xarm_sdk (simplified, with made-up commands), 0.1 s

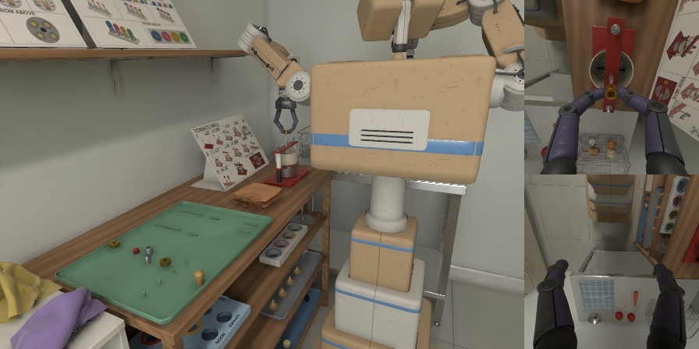R 283 15 329, 0 0 -100, 0 100 0, 126, tips 0 -74 146, 0 74 147. L 311 478 225, -1 0 -100, -13 99 1, 13, tips 0 15 145, 0 -15 146. Base. Camera -994 -112 518, 83 46 -33, 47 -88 -5
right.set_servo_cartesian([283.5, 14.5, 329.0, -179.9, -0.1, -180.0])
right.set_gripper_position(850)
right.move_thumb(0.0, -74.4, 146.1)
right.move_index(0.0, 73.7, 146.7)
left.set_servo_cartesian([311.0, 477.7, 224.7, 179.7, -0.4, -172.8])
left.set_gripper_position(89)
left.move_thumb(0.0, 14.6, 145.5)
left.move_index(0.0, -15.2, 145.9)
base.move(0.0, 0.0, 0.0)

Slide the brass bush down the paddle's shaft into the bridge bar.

right.set_servo_cartesian([283.4, 14.7, 329.0, -179.9, -0.1, -180.0])
right.move_index(0.0, 73.6, 146.8)
left.set_servo_cartesian([307.5, 477.2, 219.0, 179.7, -0.4, -172.8])
left.set_gripper_position(1)
left.move_thumb(0.0, 2.9, 141.0)
left.move_index(0.0, 2.4, 138.6)
base.move(0.2, 0.1, 0.0)
